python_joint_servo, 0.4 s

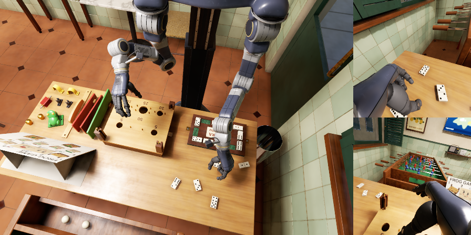R joints 14 -13 41 138 57 -91 -11, 330 -271 1054, 30 40 -87, 95 -23 22, 96, tips 15 -12 123, 21 106 124, 4 106 125, -13 107 122, -28 104 102. L joints 11 8 -34 87 -23 -59 81, 535 110 855, 30 -33 -89, -73 -68 0, 26, tips 15 -18 124, 15 -75 125, 6 -44 74, -10 -40 66, -21 -39 59. Torso joints 671. Base. Camera 776 -63 1789, -48 -3 -88, -9 100 2
right.servo_j([0.242, -0.225, 0.720, 2.410, 0.996, -1.591, -0.185])
right.gripper.move(0.096)
right.move_thumb(0.015, -0.012, 0.123)
right.move_index(0.021, 0.106, 0.124)
right.move_middle(0.004, 0.106, 0.125)
right.move_ring(-0.013, 0.107, 0.122)
right.move_little(-0.028, 0.104, 0.102)
left.servo_j([0.199, 0.146, -0.591, 1.524, -0.402, -1.022, 1.421])
left.gripper.move(0.026)
left.move_thumb(0.015, -0.018, 0.124)
left.move_index(0.015, -0.075, 0.125)
left.move_middle(0.006, -0.044, 0.074)
left.move_ring(-0.010, -0.040, 0.066)
left.move_little(-0.021, -0.039, 0.059)
torso.move(0.671)
base.move(0.000, 0.000, 0.000)

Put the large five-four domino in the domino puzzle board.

right.servo_j([0.243, -0.230, 0.719, 2.410, 0.999, -1.587, -0.188])
left.servo_j([0.040, 0.421, -0.607, 1.214, -0.469, -1.202, 1.891])
left.move_little(-0.021, -0.039, 0.058)
